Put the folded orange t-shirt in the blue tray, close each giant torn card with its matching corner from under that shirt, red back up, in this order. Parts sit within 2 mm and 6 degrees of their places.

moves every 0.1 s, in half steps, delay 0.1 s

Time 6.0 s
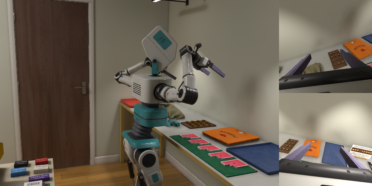C509 R616528651578551536542498409128e560548575 L570552820583551522521508403128e452556824

Re466490493
R501506504e471494495
R504522513e492502499
R516538522498500502500e518512501
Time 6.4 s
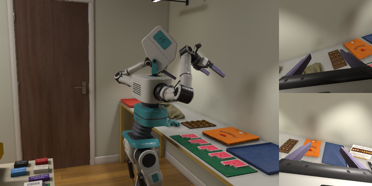C509 R617530652578551535542498409128e555547574 L570552820583551522521508403128e452556824

R533552525e548528506
R546558523500500502500e546534507
R560560522500500502500e523522504
R573560523499500504500e513506504
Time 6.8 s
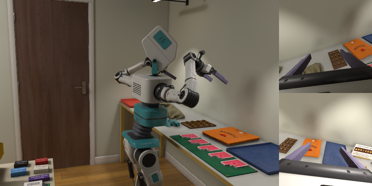C509 R626543657577553535543498410128e563553575 L570552820583551522521508403128e452556824

R576564532e545516513
R574566545498500502500e582538529
R562568557498500502500
R551570565499500504500
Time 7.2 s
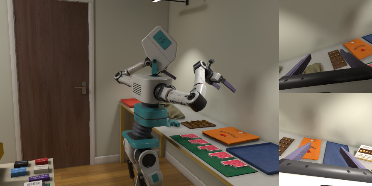C509 R642557667576555535543498410128e578560581 L570552820583551522521508403128e452556824

R538574569499500504500
R528576570497500505500
R516580570497500507500
R505584568497500509500
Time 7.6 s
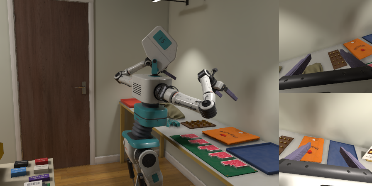C509 R648574682573559534543498410128e594572595 L570552820583551522521508403128e452556824

R494588564495500509500
R485590557495500509500
R476594549494500513500
R468598542494498515500
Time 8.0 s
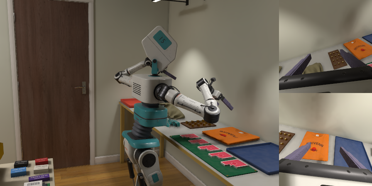C509 R646594695568566532543498410128e601582606 L570552820583551522521508403128e452556824

R462600531493498517500
R459600523493498517500
R477598532493498517500
R504594546493498517500
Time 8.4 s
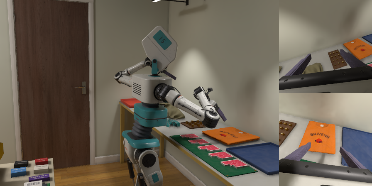C509 R639615702559576529545499411128e601591612 L570552820583551522521508403128e452556824

R522588557494500515500
R526580561494500513500
R523562553495498509500
R517540540499498504500
